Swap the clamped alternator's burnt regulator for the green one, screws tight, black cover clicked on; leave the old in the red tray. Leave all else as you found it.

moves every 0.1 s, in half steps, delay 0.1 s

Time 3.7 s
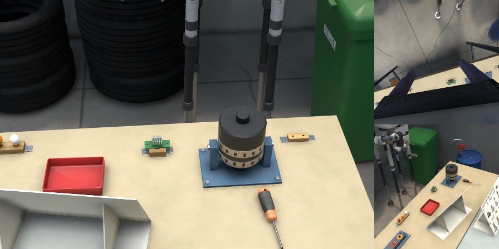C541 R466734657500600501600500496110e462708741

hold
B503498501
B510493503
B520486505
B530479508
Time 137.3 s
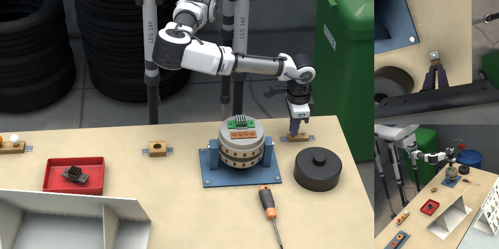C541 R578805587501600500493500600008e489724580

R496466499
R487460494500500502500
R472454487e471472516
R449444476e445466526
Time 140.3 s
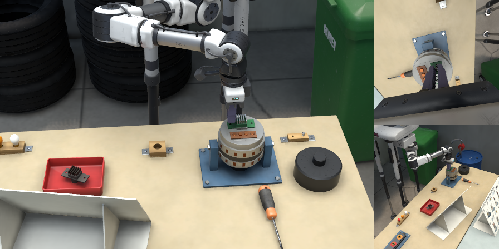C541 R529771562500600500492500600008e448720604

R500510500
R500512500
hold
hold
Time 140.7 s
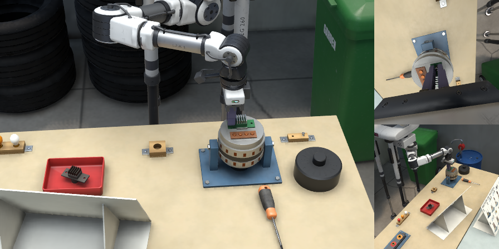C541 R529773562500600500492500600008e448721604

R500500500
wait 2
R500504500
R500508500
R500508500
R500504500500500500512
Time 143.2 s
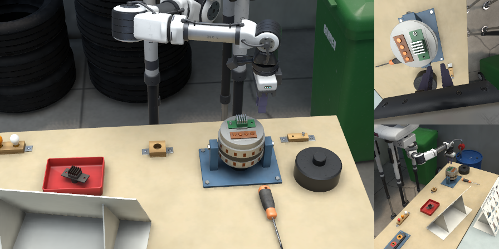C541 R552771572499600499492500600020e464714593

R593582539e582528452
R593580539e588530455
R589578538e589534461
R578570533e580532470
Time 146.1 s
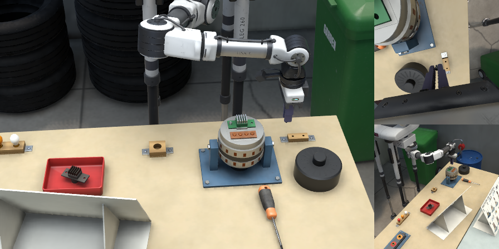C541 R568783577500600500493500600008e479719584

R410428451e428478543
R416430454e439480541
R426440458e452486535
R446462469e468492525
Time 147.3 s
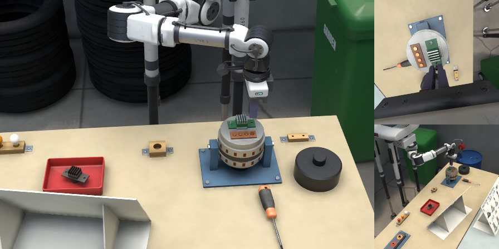C541 R544768564500600500492500600008e459715597

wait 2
R502510500
R502518500
R502518500
R502514500
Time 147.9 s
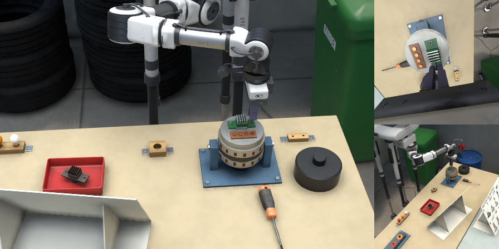C541 R544770564500600500492500600008e459716596

R500510500
R500510500
R500512500
R500512500
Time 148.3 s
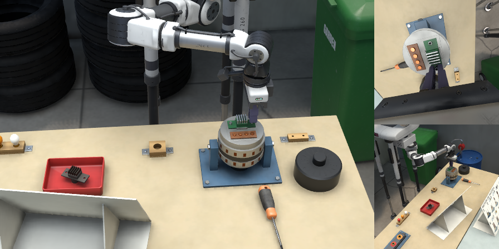C541 R544772564500600500492500600008e459717596

hold
R500502500
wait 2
R500504500
R500508500
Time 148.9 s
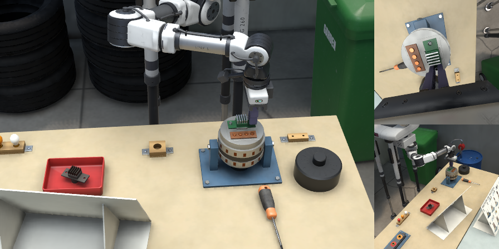C541 R544774564500600500492500600008e459718595

R500508500
R500504500500500500512
R500502500
hold
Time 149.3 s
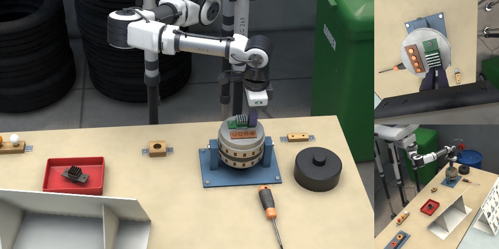C541 R544775563500600500492500600008e459719595

hold
hold
hold
R500472500500500500528e499482506
R501444494500496500500e505470507
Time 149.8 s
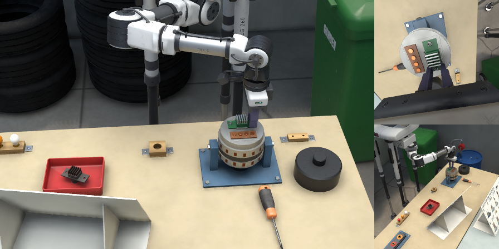C541 R544775564500600500492500600020e459719595

R504432474500474500500e517478497
R510440449500448500500e529496482
R516464426500422500500e539512470
R518494414500404500500e547530461
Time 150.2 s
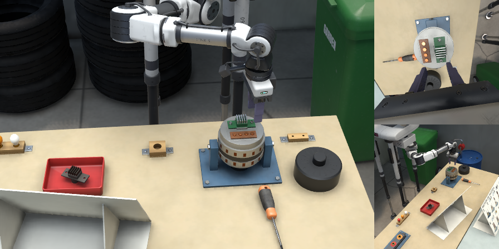C541 R545763558500600500474500597048e462715594

R518536414498396500500e543548460
R515572415498394500500e538560463
R515590417498394500500e538562467
R516594422498396500500e541562470
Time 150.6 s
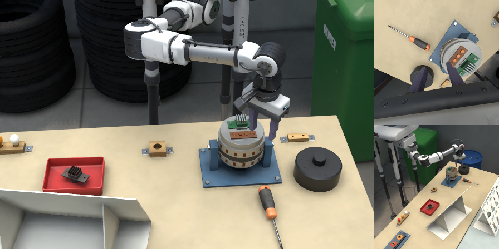C541 R549768541500600501417500555048e471724586

R515592431498406500500e538556476
R511588443496422499500e533548481
R508574465496452499500
R502560486
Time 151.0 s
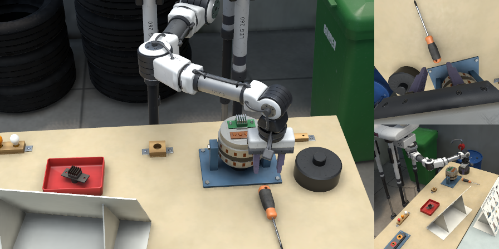C541 R552786526500600501400500491048e479735581

R500534498
hold
hold
hold
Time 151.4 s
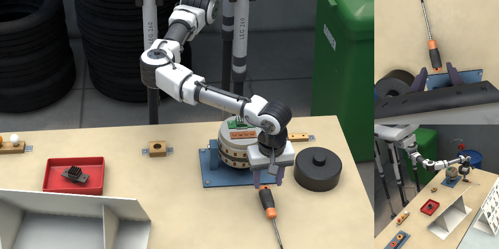C541 R552795525500600500401500483048e480740581

hold
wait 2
R503524505500502500500e498504500
R504550511500504500500e496518499
R504560511e496526501
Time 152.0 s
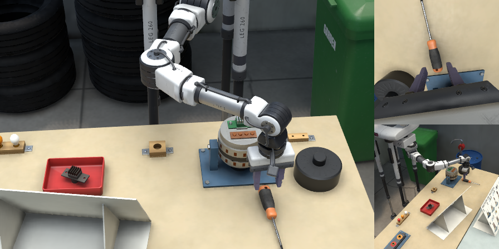C541 R553797525500600500401500484048e480740581

R501556506500502500500e496528497
R500544502
R500540500
R500524500
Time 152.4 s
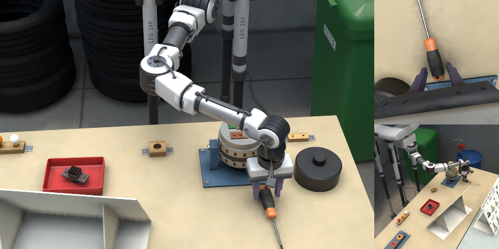C541 R553809527500600500401500485048e479746581

hold
hold
R500500500500500500460
R500500500500500500460
R500500500500500500460
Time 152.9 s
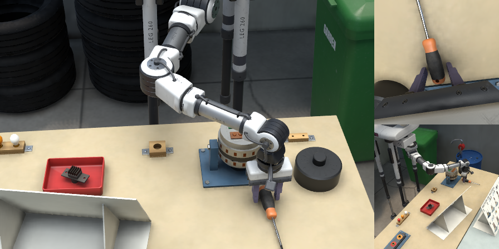C541 R553811527500600500401500485047e479747581

R500500500500500500460
hold
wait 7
R500478498502504500500
R501454496506510501500
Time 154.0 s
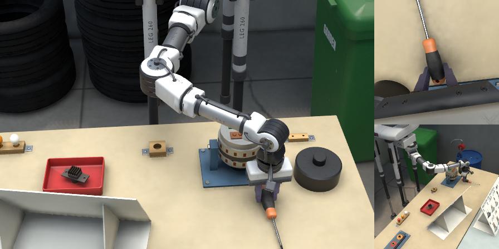C541 R553811527500600500401500485032e479747581

R502430490514530498500
R502416484525552496500
R503404478538568492500
R506402477545576487500e553466486
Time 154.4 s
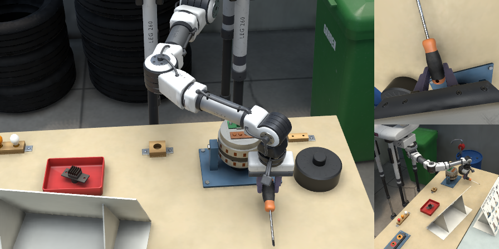C541 R553798525502599510400502507032e483743579

R506406475550578480500e548476489
R508414475551578470500e532490493
R508430475551574457500e504516499
R508440473547572447500e465538507
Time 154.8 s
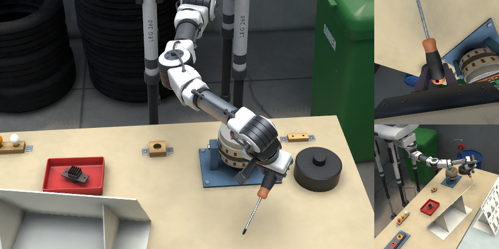C541 R555778520529589535420503560032e493739577

R506452473540572439500e422566520
R505462470535572435500e397594536
R505470468526570427500e392622556
R503478470516568426500e406642570
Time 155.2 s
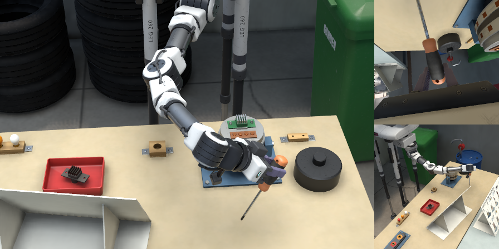C541 R557768514578555529463503593032e480751581

R500484476508558434500e436636573
R497490481504546448500e466614563
R498506489503530468500
R499520496500514486500
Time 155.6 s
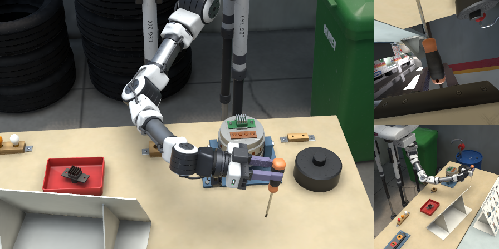C541 R557765508599512495505501600032e466777594

R500528500
R502528500500500500500
R502520500
hold
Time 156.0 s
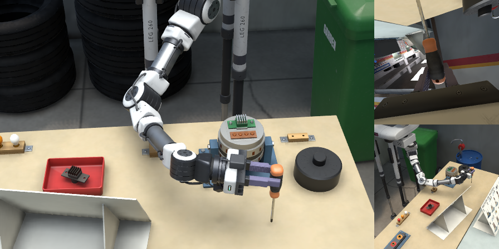C541 R557770508599505488512500599032e466784598

hold
R500506500500500500506
R498506500
R481508503
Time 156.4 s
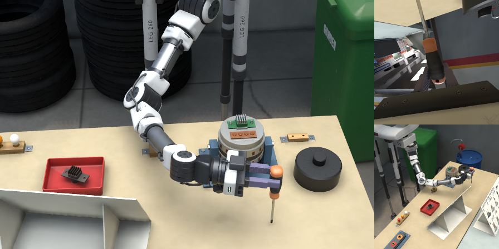C541 R557770508599505488512500599032e467784598

R463512504499500504500
R457514505500500510500e474490512
R465516503501500516500e471474506
R484514501504500527500
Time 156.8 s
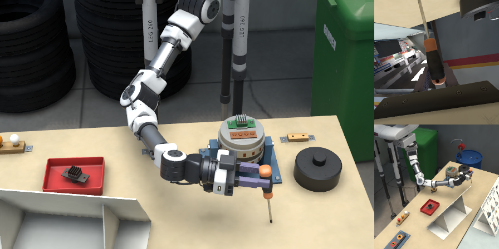C541 R550771509599507488512500599033e464785600

R496514499505500535500
R504514501504500539500
R504514501504500539500
R502514500506500539500
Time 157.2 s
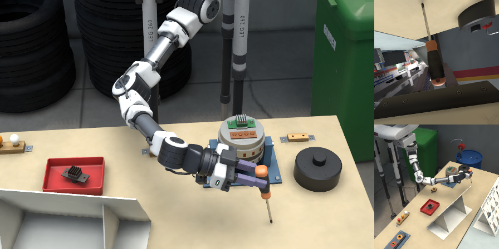C541 R549772509595529489512501599032e459775598

R502516500508500540506e493428479
R502516500508498540500e497422479
R502516502508498540500
R502516502508500540500
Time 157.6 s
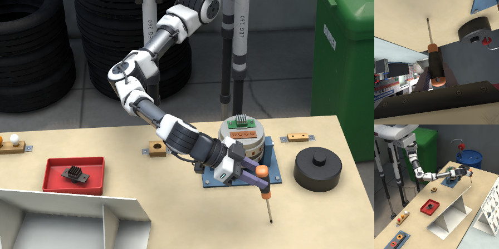C541 R549773509584553490512501599032e457761594

R502516502508500542500
R502518502508498542500
R502518502508498540500
R500518502508500540500
